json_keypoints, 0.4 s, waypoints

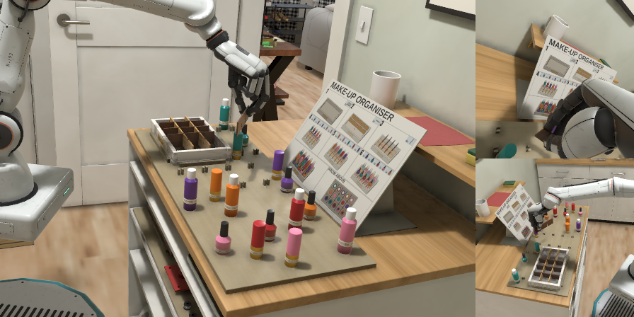R 667 226 189, 6 0 -100, 99 -10 6, 0, tips 21 56 177, 33 77 178, 9 76 178, -15 61 79, -31 59 72. Camera 702 -1221 668, -3 92 -40, 99 7 8
{"arm": {"points": [659.8, 226.0, 308.7, 657.3, 227.4, 188.3, 677.2, 225.3, 189.6], "thumb": [21.1, 55.8, 176.5], "index": [33.4, 77.2, 177.8], "middle": [8.8, 76.2, 178.1], "ring": [-14.6, 61.2, 79.4], "little": [-31.2, 59.3, 72.0]}}

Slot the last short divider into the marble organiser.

{"arm": {"points": [623.3, 252.5, 318.3, 620.3, 253.8, 197.9, 638.5, 245.7, 199.0], "thumb": [22.0, 64.8, 173.9], "index": [32.6, 74.0, 177.1], "middle": [8.8, 71.2, 176.1], "ring": [-15.0, 61.7, 79.0], "little": [-30.6, 59.2, 72.0]}}
